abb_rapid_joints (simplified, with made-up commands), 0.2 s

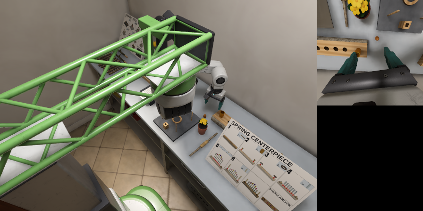R joints -68 76 107 103 -72 -77 -54, 725 94 155, 0 0 -100, -25 97 0, 78. Torso joints 603. Base. Camera 49 -339 1057, 35 55 -76, 79 -61 -8
MoveAbsJ [-68.1,76.2,107.2,103.2,-72.1,-77.0,-54.0], v10, fine, tool0;
g_MoveTo 78.4;
Set_torso [602.5];
Set_base [0.0,0.0,0.0];

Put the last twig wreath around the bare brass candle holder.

MoveAbsJ [-68.2,76.2,107.2,103.2,-72.1,-77.0,-53.9], v150, fine, tool0;
Set_base [0.0,23.2,0.0];
